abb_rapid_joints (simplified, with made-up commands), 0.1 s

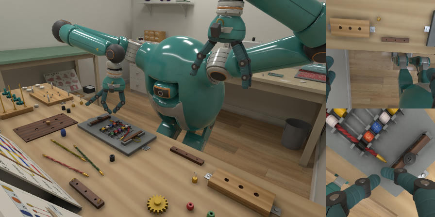R joints 128 64 -85 139 97 -83 147, 348 -116 60, 8 -7 -99, 71 -70 11, 48, tips 0 -9 145, 12 8 147, -12 104 128. L joints 162 103 -89 118 -52 115 -35, 340 321 294, 0 0 -100, 0 -100 0, 126, tips 0 75 145, 12 -74 147, -12 -74 147. Torso joints 355. Base. Camera 851 517 434, -73 -54 -42, -60 80 4
T_ROB_R: MoveAbsJ [128.5,63.5,-85.2,139.2,97.2,-82.6,147.2], v10, fine, tool0;
T_ROB_R: g_MoveTo 48.0;
T_ROB_R: Set_thumb [0.0,-9.1,145.4];
T_ROB_R: Set_index [11.5,8.2,146.6];
T_ROB_R: Set_middle [-11.5,103.8,128.1];
T_ROB_L: MoveAbsJ [161.9,103.4,-89.0,117.9,-51.7,114.9,-35.1], v10, fine, tool0;
T_ROB_L: g_MoveTo 126.1;
T_ROB_L: Set_thumb [0.0,75.1,145.4];
T_ROB_L: Set_index [11.5,-74.0,146.6];
T_ROB_L: Set_middle [-11.5,-74.0,146.6];
Set_torso [355.3];
Set_base [0.0,0.0,0.0];

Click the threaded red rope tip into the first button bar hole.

T_ROB_R: MoveAbsJ [128.4,63.6,-85.3,139.2,97.2,-82.7,147.7], v20, fine, tool0;
T_ROB_R: g_MoveTo 48.2;
T_ROB_R: Set_thumb [0.0,-8.7,145.9];
T_ROB_R: Set_index [11.5,7.8,146.5];
T_ROB_R: Set_middle [-11.5,103.2,127.8];
Set_base [0.1,0.0,0.0];
